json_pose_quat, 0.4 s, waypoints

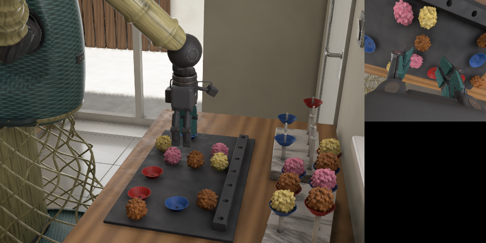R 629 -319 114, 0 1 -100, -3 -100 -1, 65. Base. Camera 842 -1386 627, -18 90 -40, 98 20 0
{"arm": {"position": [0.629, -0.319, 0.114], "rotation": [0.006, -1.000, 0.014, -0.002], "gripper": 0.065}, "base": [0.000, 0.000, 0.000]}

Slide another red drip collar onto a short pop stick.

{"arm": {"position": [0.552, -0.375, 0.071], "rotation": [0.003, -1.000, 0.014, 0.002]}}
